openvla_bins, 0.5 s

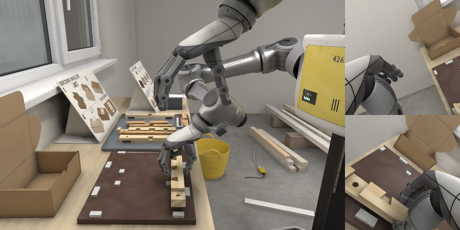R 15 167 750, -2 95 32, -100 -2 -1, 30, tips 15 29 134, 25 75 135, 7 75 135, -11 46 60. L 40 -29 475, -1 95 31, 98 -6 21, 104, tips 9 10 133, 25 -112 135, 6 -113 135, -11 -113 131. Base. Camera 448, 1 -95 -31

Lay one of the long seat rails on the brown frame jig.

129 135 132 132 128 128 37 128 128 128 128 128 128 128 128 128 128 128 128 128 128 128 128 128 128 255 128 128 128 128 128 128 128 128 128 128 128 128 128 128 128
